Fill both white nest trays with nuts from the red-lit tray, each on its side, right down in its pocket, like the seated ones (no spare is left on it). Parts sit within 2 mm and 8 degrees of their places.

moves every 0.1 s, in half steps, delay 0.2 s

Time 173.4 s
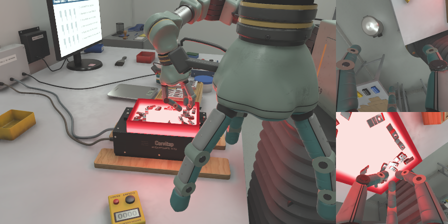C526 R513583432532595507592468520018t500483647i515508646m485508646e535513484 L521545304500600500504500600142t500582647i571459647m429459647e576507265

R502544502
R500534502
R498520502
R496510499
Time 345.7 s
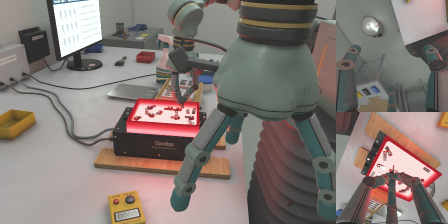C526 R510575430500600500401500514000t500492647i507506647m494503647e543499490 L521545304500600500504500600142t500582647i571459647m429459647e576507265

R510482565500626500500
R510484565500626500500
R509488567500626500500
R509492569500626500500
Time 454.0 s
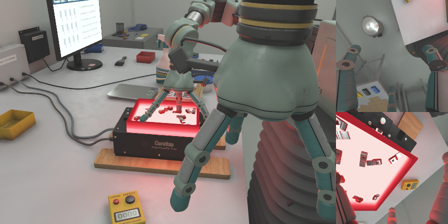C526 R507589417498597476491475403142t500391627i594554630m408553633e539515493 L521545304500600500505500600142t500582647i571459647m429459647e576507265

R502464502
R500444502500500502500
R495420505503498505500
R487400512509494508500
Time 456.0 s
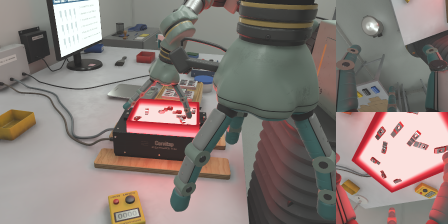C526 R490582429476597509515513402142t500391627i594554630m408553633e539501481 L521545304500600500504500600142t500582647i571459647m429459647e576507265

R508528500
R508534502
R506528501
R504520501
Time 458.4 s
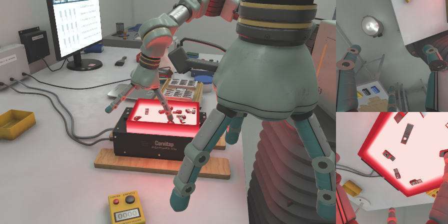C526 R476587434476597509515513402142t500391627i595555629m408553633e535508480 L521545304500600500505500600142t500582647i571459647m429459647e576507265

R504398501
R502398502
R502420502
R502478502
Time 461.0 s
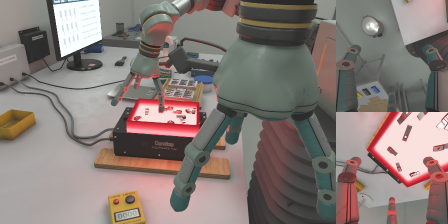C526 R476579434476597509515513402142t500419647i571541646m430540649e537504480 L521545304500600500504500600142t500582647i571459647m429459647e576507265

R506488503500502500500i489494500
R507484504500504500500t500508499i491495499m504498497
R509482506500508500500t500506500i491495500m507496499
R511484506500512500500t500505500i490494500m509495500
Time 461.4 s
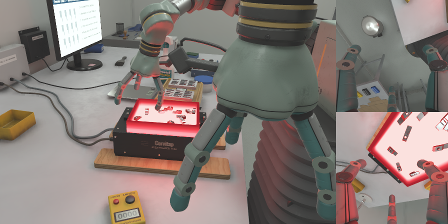C526 R476579435476597509515513402123t500430647i559534647m440535647e537503480 L521545304500600500504500600142t500582647i571459647m429459647e576507265

R513486509500514500500t500506500i489494500m510494500
R515488509500516498500t500507500i490494500m510494500
R514488511500516500500t500508500i490494500m509494500
R515490509500516500500t500508500i490494500m510494500
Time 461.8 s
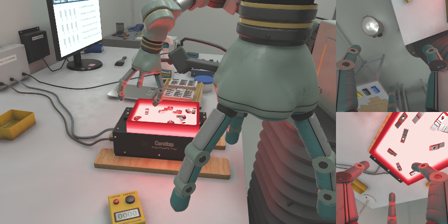C526 R478576435476597511508513401101t500437647i547528647m450529647e538502480 L521545304500600500504500600142t500582647i571459647m429459647e576507265

R515492509500516500500t500508500i490494500m510494500e502490492
R515492509500516500500t500508500i490494500m510494500
R515494509500516500500t500509500i490494500m511494500
R514494511502516500500t500510500i489494500m511494500
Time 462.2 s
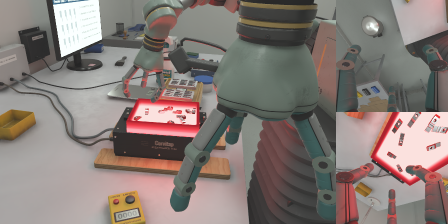C526 R480575437478597513499513401077t500447647i536521647m461522647e539500480 L521545304500600500504500600142t500582647i571459647m429459647e576507265

R514496511502516500500t500512500i489494500m511494500
R513496509500516500500t500512500i489494500m511494500
R513496509500516500500t500513500i489494500m511493500
R515496509500516500500t500513500i495497500m511494500
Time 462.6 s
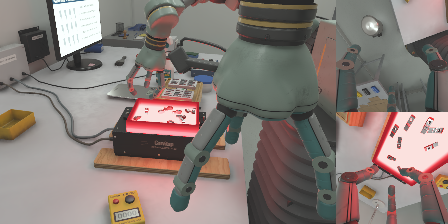C526 R482575438479596516491514401050t500460647i524514647m473516647e539498480 L521545304500600500504500600142t500582647i571459647m429459647e576507265

R515496509502516500500t500513500i495497500m506497500
R515498509502516500500t500513499m504498499
R515498509502516500500t500503499i494496498m506497498
R514498511500516500500t500503500i499499500m501499500
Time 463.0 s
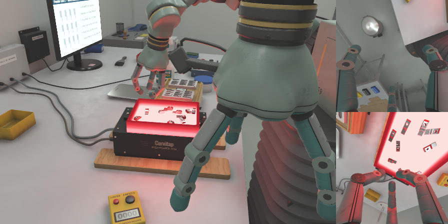C526 R484574439480596518482514403025t500476647i516509647m484510647e540498480 L521545304500600500504500600142t500582647i571459647m429459647e576507265

R514498511500516500500t500503499i497498498m504498498
R514500511500516500500t500508497i493496496m507496496
R515500509502516502500t500501500i500500499m500499500
R515500509502516502500t500500501i503502502m497502502
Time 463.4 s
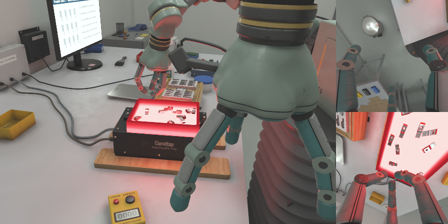C526 R486574440482596520473515405016t500482646i512507646m487508646e540497480 L521545304500600500504500600142t500582647i571459647m429459647e576507265

R515502509502516502500
R512502511502516500500m497502501
R512502511502516500500
R513502509502516502500
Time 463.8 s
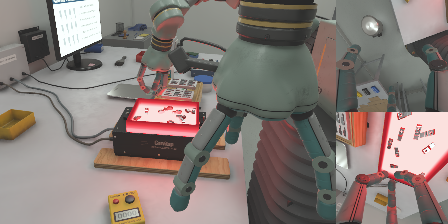C526 R488575442483596522464515408016t500483646i514508647m486508647e541497481 L521545304500600500505500600142t500582647i571459647m429459647e576507265

R515504509502516502500
R515504509502516502500
R515506509502516502500
R515506509502516502500
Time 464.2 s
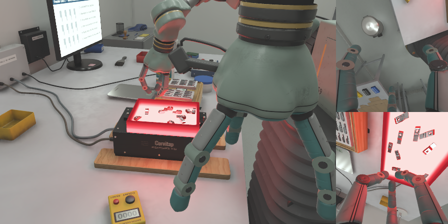C526 R489576443484596525456516412017t500483646i514508647m486509646e541497481 L521545304500600500504500600142t500582647i571459647m429459647e576507265

R515508509502516502500
R515508509502516502500
R515512509502516502500
R513514509502516502500
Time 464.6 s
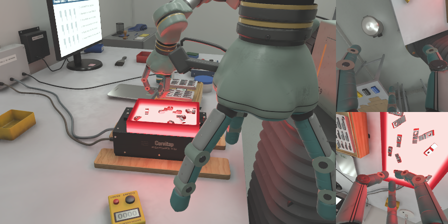C526 R491577444486595527448516416017t500483646i514508647m486509646e541497481 L521545304500600500504500600142t500582647i571459647m429459647e576507265

R513516509502514502500e491522504
R511516508500512500500e490526508
R511516508500510500500e490528508
R507516505
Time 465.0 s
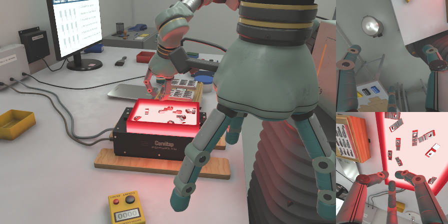C526 R493580445487595529441516421017t500483646i514508647m486509646e540498481 L521545304500600500504500600142t500582647i571459647m429459647e576507265

R506514503
R504510503
R504506503
R504504503
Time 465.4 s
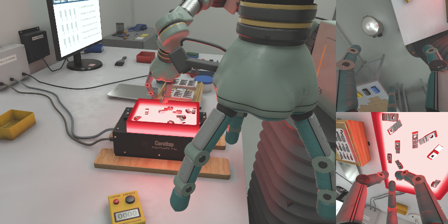C526 R494583446488595530438516423017t500483646i514508647m486509646e539501483 L521545304500600500505500600142t500582647i571459647m429459647e576507265

hold
hold
hold
R502518502500504502500e488526500
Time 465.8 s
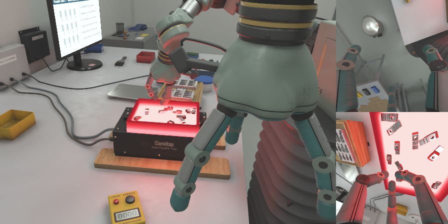C526 R494584446488595530438516423017t500483646i514508647m486509646e539502483 L521545304500600500504500600142t500582647i571459647m429459647e576507265

R502536502500506500500e482544500
R502544502e481548502
R500536502
R502520498
R505508495500500502500i501501500
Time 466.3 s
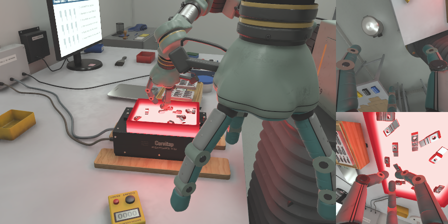C526 R494588446489595530436517425017t500483646i514508647m486509646e537507484 L521545304500600500504500600142t500582647i571459647m429459647e576507265

R508504491i503502501
R506502491i505503502
R506500489i506503503
R506500489i507504503
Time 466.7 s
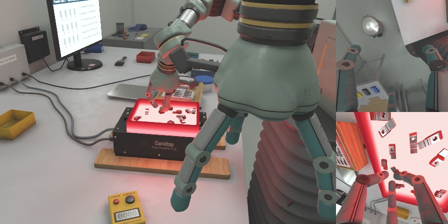C526 R494590445488595530436516425015t500483647i510506644m486509646e536509483 L521545304500600500504500600142t500582647i571459647m429459647e576507265

R508500489i508505504
R508500489i509505504
R508498489i509505504
R508492489i510506504
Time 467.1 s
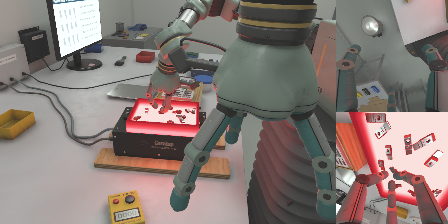C526 R495590443488595530436516425015t500483647i511506645m486509646e536509482 L521545304500600500504500600142t500582647i571459647m429459647e576507265

R508482491i510506504
R507472495i509505504
R504460499493490495500i499499500
R502456502484480487500i495497498
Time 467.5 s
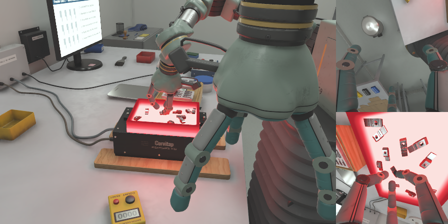C526 R496590441488595530436516425021t500483647i519511648m486509646e536508481 L521545304500600500504500600142t500582647i571459647m429459647e576507265

R500466508471464480500i494497498
R498482510464454477500
R498498512461454478500i498499499
R498508510467460483500
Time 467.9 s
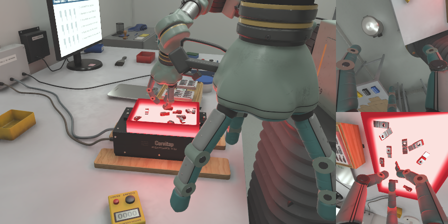C526 R496584441491597523444514418020t500483647i517510647m485509646e538506485 L521545304500600500504500600142t500582647i571459647m429459647e576507265

R499510506478472489500
R502510502487484493500
R502504500
hold
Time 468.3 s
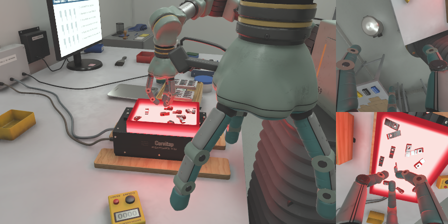C526 R495585442499600503465502406018t500483647i515509646m485509646e540511494 L521545305500600500505500600142t500582647i571459647m429459647e576507265

hold
hold
R505506495500492500500
R507512487500484500500
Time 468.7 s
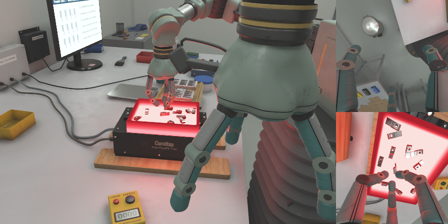C526 R495585442500600500468500405018t500483647i515509646m485509646e540512494 L521545304500600500504500600142t500582647i571459647m429459647e576507265

R507516487
R505518493
R504518499500496502500
R504518501
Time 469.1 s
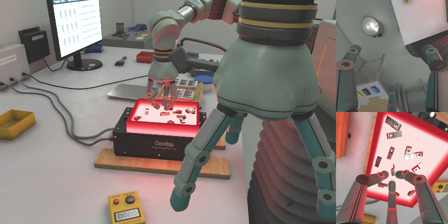C526 R496587440500600500474500403018t500483647i515509646m485509646e539513493 L521545304500600500504500600142t500582647i571459647m429459647e576507265

R504514503
R502510502t500504500i497498500m503498500
Rt500505500i496498500m504498500
Rt500505500i496498500m504497500
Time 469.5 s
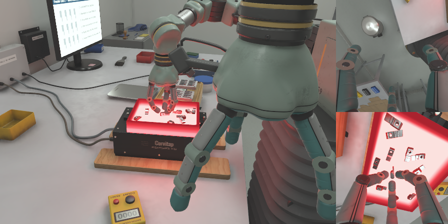C526 R496591440500600500476500403018t500483647i515509646m485509646e539515494 L521545304500600500504500600142t500582647i571459647m429459647e576507265

Rt500505500i496498500m504497500
Rt500505500i496497500m504497500
Rt500505500i496497500m504498500
Rt500505500i498499500m501500500
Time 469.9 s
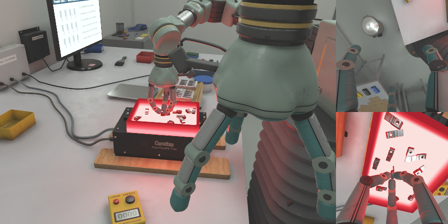C526 R496591440500600500476500403007t500489647i510506647m490506647e539516494 L521545304500600500505500600142t500582647i571459647m429459647e576507265

Rt500502499i497499498m503499498
Rt500506497i491495495m509495495
Rt500507496i489493494m511493494
Rt500508496i489493494m511493494
Rt500509495i488492493m512493493
